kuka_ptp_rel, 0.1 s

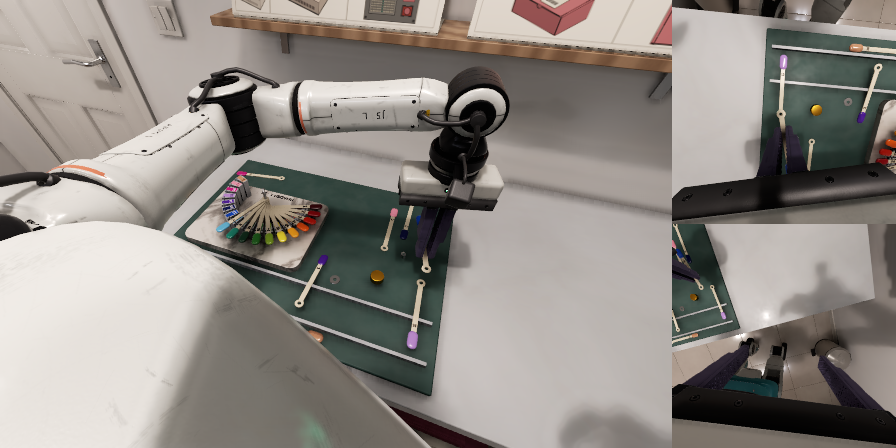R joints 117 42 -79 116 -58 106 -99, 326 -152 301, 0 0 -100, 0 -100 0, 128. L joints 80 37 -77 98 -97 98 -83, 475 166 95, 1 0 -100, -60 80 -1, 8. Torso joints 390. Base. Camera 129 55 500, 50 48 -72, 69 -73 0

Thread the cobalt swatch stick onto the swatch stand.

R: PTP_REL {A1 -0.02, A2 0.08, A3 0.01, A4 0.03, A5 -0.01, A6 0.00, A7 -0.05}
L: PTP_REL {A1 -0.67, A2 5.30, A3 1.02, A4 3.22, A5 0.36, A6 0.15, A7 9.03}
L: GRIP(0.0)
